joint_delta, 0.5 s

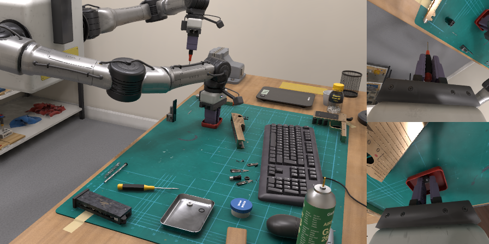R joints 79 -12 -83 49 76 -90 74, 579 141 20, 0 0 -100, -22 -97 1, 12. L joints 98 75 -81 117 106 -97 64, 417 369 204, 0 -17 -99, 34 -93 16, 14. Torso joints 324. Base. Camera 919 -1139 554, -30 87 -38, 94 34 5

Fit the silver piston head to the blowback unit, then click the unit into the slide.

R502501501503498498502515 L499500501500500501500486
